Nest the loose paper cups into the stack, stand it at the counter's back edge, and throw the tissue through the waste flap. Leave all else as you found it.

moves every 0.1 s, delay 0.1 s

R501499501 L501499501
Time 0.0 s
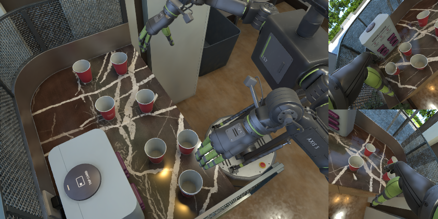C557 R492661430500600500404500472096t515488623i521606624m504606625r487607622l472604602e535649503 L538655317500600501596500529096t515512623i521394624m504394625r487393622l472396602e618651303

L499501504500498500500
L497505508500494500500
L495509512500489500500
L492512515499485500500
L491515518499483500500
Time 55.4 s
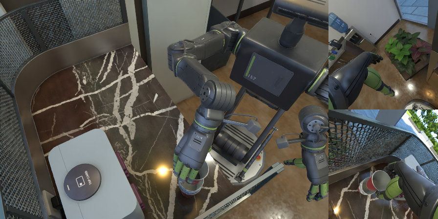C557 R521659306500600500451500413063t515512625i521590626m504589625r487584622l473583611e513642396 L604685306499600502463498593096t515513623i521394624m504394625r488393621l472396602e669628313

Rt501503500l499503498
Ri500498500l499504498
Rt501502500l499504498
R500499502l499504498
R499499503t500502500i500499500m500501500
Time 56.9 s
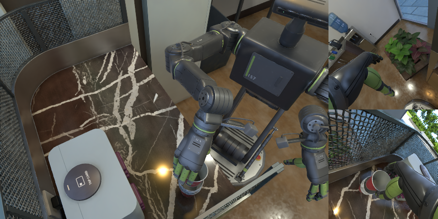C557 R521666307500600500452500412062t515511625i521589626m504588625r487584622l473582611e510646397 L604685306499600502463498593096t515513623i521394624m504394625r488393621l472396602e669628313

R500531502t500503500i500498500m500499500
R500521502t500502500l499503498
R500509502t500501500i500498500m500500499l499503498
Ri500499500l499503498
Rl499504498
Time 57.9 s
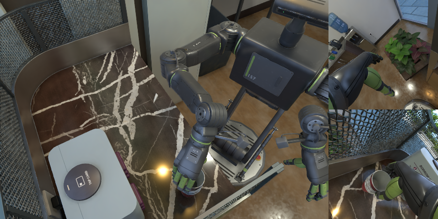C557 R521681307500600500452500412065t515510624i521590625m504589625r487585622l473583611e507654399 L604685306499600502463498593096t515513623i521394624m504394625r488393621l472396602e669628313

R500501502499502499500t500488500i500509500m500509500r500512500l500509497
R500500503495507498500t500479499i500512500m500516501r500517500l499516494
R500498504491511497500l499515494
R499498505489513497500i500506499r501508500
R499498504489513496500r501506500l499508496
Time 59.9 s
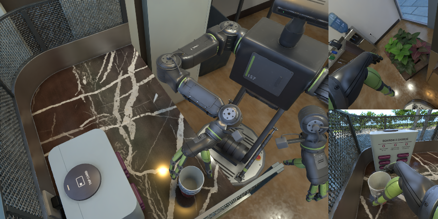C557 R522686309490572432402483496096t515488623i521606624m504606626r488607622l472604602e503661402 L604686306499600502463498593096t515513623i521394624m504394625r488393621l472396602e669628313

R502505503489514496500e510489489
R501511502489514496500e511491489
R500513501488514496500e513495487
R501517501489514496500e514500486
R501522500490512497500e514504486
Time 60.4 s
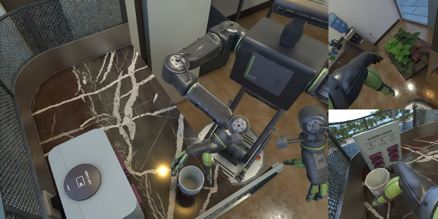C557 R522691308476557422403493525096t515488623i521606624m504606626r488607622l472604602e508657396 L604685306499600502463498593096t515513623i521394624m504394625r488393621l472396602e669628313

R500524499492510497500e513508487
R499519499494507498500e510507490
R499510501497504499500e506502495
Re502499499
hold
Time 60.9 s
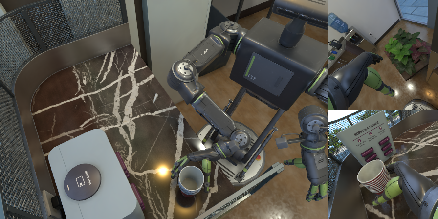C557 R521700308467550420408500539096t515488623i521606624m504606626r488607622l472604602e514659391 L604685306499600502463498593096t515513623i521394624m504394625r488393621l472396602e669629313

hold
hold
hold
hold
R500499501
hold
R500499501
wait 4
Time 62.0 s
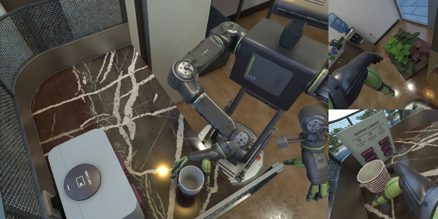C557 R521700307467550420408500539096t515488623i521606624m504606626r488607622l472604602e514659391 L604685306499600502463498593096t515513623i521394624m504394625r488393621l472396602e669629313

R500498501t500514502i500491501m500491500r500491500l500494504
R500497501t500517502i500488501m500488500r500488500l501492505e502493499
Rt500515501i500487501m500489500r500489500e502492499
R500499501t500510500i500489500m500489500r500489500l501492504
Rt500503500i500490500m500488500r500489500l500492503e502497499
Rt500504500i500497500m500495500r500491500l500491502
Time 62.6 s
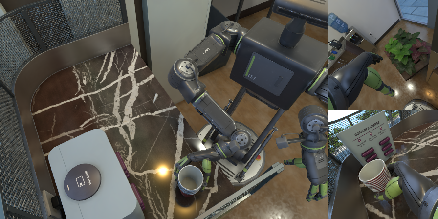C557 R521700307467550420408500539070t515506625i521589626m504591626r488591622l473594607e515657390 L604685306499600502463498593096t515513623i521394624m504394625r488393621l472396602e669628313

R500499502t500499500i500503500m500495500l500494501
Rt500504500i499500500m500501500r500497500l499498499
Rt500507500i499495500m500499499
Rt500511500i500493500m500498499
Rt500509500
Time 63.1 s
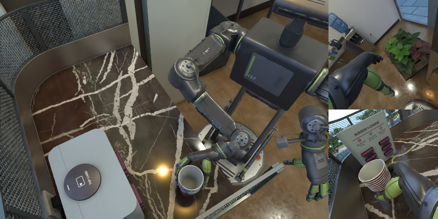C557 R521700307467550420408500539066t515507625i521588626m504587625r488583622l472585609e515656390 L604685306499600502463498593096t515513623i521394624m504394625r488393621l472396602e669628313

Rt500510500i500494500m500496500r500499500l500499500
Rr500498500
hold
hold
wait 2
R497486504
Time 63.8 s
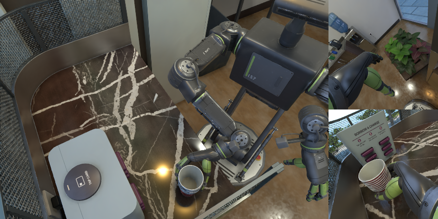C557 R521700307467550420408500539065t515507625i521588625m504586625r488582622l472584609e515656390 L604685306499600502463498593096t515513623i521394624m504394625r488393621l472396602e669628313

R492475508
R478478519
R465488530
R457495535499501500500e472484536
R456498535499502500500e476483537
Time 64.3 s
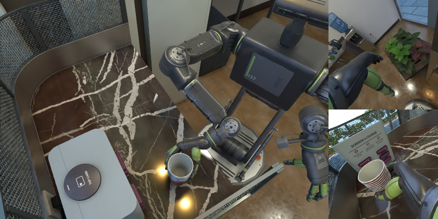C557 R510692316466550420408500539064t515507625i521587625m504586625r488582622l472584609e507650399 L604685306499600502463498593096t515513623i521394624m504394625r488393621l472396602e669628313

R457499535500502500500
R458499535
R458499535500501500500
R457499535500502500500
R456499535
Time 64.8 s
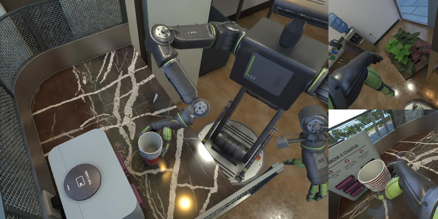C557 R486692335464550421409500541064t515507625i521587625m504586625r488582622l472584609e494646422 L604685306499600502463498593096t515513623i521394624m504394625r488393621l472396602e669628313

R456499534500502500500
R454500530
R452499525500501500500
R449499519500502500500
R448499514
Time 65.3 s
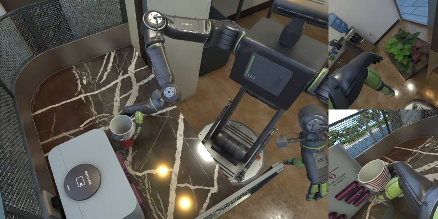C557 R457692351462550422410500544064t515507625i521587625m504586625r488582622l472584609e487649449 L604685306499600502463498593096t515513623i521394624m504394625r488393621l472396602e669628313

R448500509500501500500
R447499506500501500500
R447498504500502500500
R447498504e500500492
R447499503
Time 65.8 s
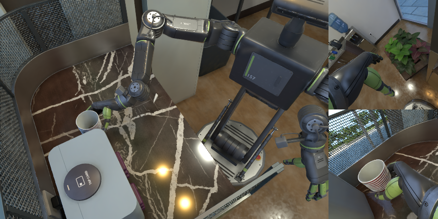C557 R427693355461550423411501546064t515507625i521587625m504586625r488582622l472584609e487652452 L604685306499600502463498593096t515513623i521394624m504394625r488393621l472396602e669628313

R449498503500502501500
R459498503
R470498501
R474498501
R475499502500501500500
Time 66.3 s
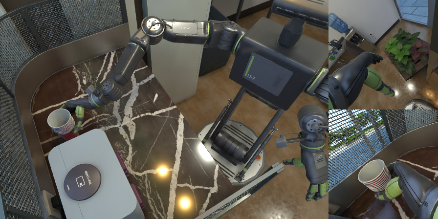C557 R406693356459550424412500547064t515507625i521587625m504586625r488582622l472584609e487654445 L604685306499600502463498593096t515513623i521394624m504394625r488393621l472396602e669628313

R474498502
R475499501500501500500
R485498501
hold
hold
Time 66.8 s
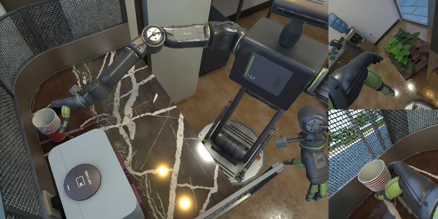C557 R394693357459550424412500548064t515508625i521587625m504586625r488582622l472584609e487657436 L604685306499600502463498593096t515513623i521394624m504394625r488393621l472396602e669628313

hold
hold
hold
R502499499
R503499499
R503498500
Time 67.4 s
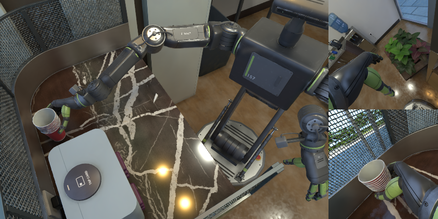C557 R394693357458550424412500548064t515508625i521587625m504586625r488582622l472584609e487657436 L604685306499600502463498593096t515513623i521394624m504394625r488393621l472396602e669628313

hold
hold
hold
R494502499
R487506498
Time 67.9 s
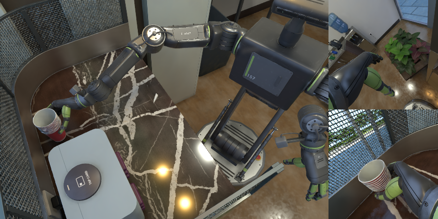C557 R394693356458550424412500548064t515508625i521587625m504586625r488582622l472584609e487657436 L604685306499600502463498593096t515513623i521394624m504394625r488393621l472396602e669628313

R488510497
R492512499
R496511500
R499508501
R502504501
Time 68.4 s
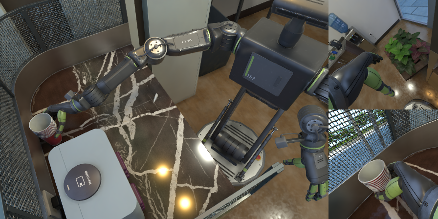C557 R389699355459550424412500548064t515508625i521587625m504586625r488582622l472584609e489664427 L604685306499600502463498593096t515513623i521394624m504394625r488393621l472396602e669628313

R502501501500501500500
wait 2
Rt500507500i500496500m500498500
Rt500503500i500498500m500499500
R502500501t500499500i500501500m500501500r500501500l500501500
Rt500497500i500503500m500503500r500503500l500503500
